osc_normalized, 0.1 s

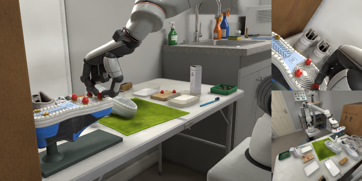R 499 268 858, 11 2 -99, 98 18 12, 2, tips 24 49 154, 26 82 156, 10 64 89, -14 61 80, -32 59 73. Base. Camera -112 767 1072, 66 -71 -24, -74 -67 -3

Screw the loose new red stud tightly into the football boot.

[-0.004, -0.001, 0.003, -0.005, -0.005, -0.211, 1.00, 0.000, 0.000, 0.000, 0.000, 0.000, 0.000, 0.000, 0.000, 0.000, 0.000, 0.000, 0.000, 0.000, 0.000, 0.000, 0.000, 0.000, 0.000]
